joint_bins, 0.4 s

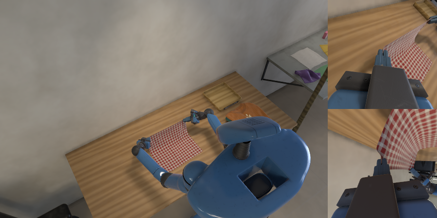R joints 9 27 68 46 -67 97, 717 -168 959, 56 58 -59, -82 50 -27, 2. L joints 11 30 63 52 -70 -62, 716 171 959, 51 -65 -56, -72 -68 14, 2. Torso joints 737. Base. Camera -385 643 2741, 56 -31 -77, -52 -85 -3

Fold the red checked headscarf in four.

127 119 142 123 127 127 1 129 121 139 126 125 120 0 128 128 128 128
